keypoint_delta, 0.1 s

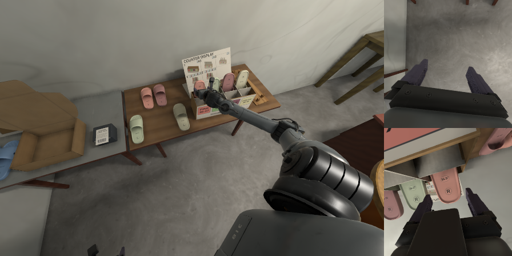R 65 610 643, -23 46 86, -97 -8 -22, 84. L -341 719 -203, -35 93 13, 91 30 29, 94. Base. Head -49 60. Camera 1586, 0 87 50, 100 0 0

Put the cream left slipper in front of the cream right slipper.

R492485487500534478503493507 L500500500 B500500500
